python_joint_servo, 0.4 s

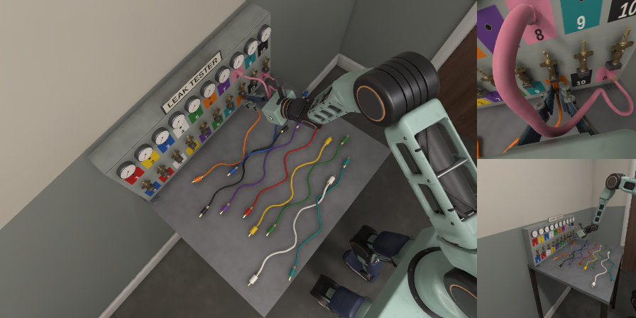R joints 19 60 -3 99 -33 -42 15, 720 -162 68, 86 4 -52, 5 -100 0, 13. Torso joints 405. Base. Camera 319 223 938, 30 -21 -93, -75 -65 -10
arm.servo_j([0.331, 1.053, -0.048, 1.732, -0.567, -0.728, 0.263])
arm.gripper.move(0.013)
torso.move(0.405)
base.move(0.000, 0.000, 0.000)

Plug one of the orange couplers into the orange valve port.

arm.servo_j([0.314, 1.082, -0.044, 1.656, -0.526, -0.711, 0.259])
arm.gripper.move(0.000)
